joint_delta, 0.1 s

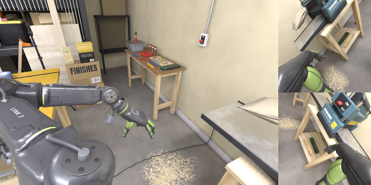R joints 86 122 -96 129 104 -48 -32, 261 -419 968, 1 -1 -100, 86 50 1, 96, tips 15 -12 123, 24 105 124, 6 106 125, -10 40 66, -21 39 60. L joints 75 123 -90 129 109 -42 -35, 257 422 968, 1 0 -100, -87 50 -1, 96, tips 15 12 123, 24 -105 124, 6 -106 125, -10 -40 66, -21 -39 60. Torso joints 440. Base. Head 60 32. Camera 62 78 1431, 42 73 -53, 87 -50 0

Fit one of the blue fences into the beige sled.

R500499500499500500501500t500500500i500500500m499500500r500500500l501500501 L500499500500499500501500t500500500i500500500m500500500r500500500l501500500 B521559473 E499500
